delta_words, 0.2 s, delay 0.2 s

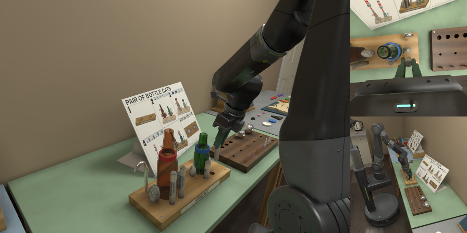R 169 341 671, -20 96 19, 69 0 73, 16. Base. Camera 483, 2 35 94, 100 -5 0

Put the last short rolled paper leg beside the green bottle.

R left 13 down 25 near 25 tipaway 0 close 6 B500500500
